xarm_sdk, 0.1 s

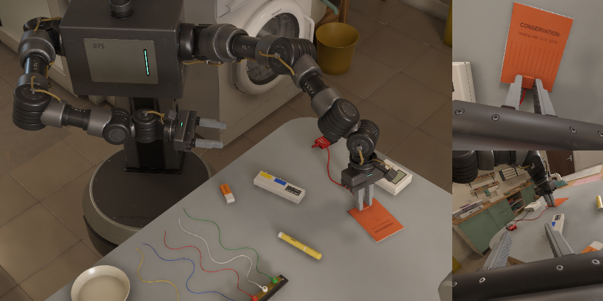R 433 331 118, 5 100 -6, 99 -5 -13, 58. L 568 724 19, 16 12 -98, 58 -81 0, 20. Camera 1789 487 1402, -71 -7 -70, -8 100 -2
right.set_servo_cartesian([433.3, 330.7, 117.9, -116.4, -81.8, 23.5])
right.set_gripper_position(450)
left.set_servo_cartesian([567.6, 723.5, 18.7, 180.0, -11.6, 35.8])
left.set_gripper_position(155)

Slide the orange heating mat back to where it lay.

right.set_servo_cartesian([433.0, 330.9, 118.0, -116.3, -81.8, 23.5])
left.set_servo_cartesian([568.7, 747.0, 18.1, 179.7, -12.0, 32.9])
left.set_gripper_position(110)
